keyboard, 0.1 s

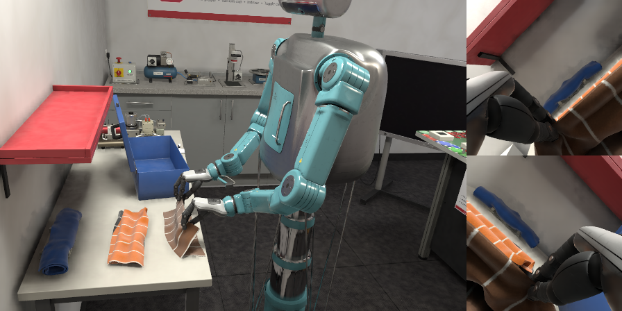R -148 693 1293, -49 87 -11, -84 -50 -20, 0, tips 15 36 126, 22 48 125, 3 51 127. L -105 690 1111, -60 79 -9, 78 61 11, 0, tips 14 -41 126, 19 -53 126, 3 -49 126. Base. Camera 768, 2 37 93, 100 -6 0

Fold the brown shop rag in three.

R> a5 r3 s1 j2 L> a5 r2 s1 j1
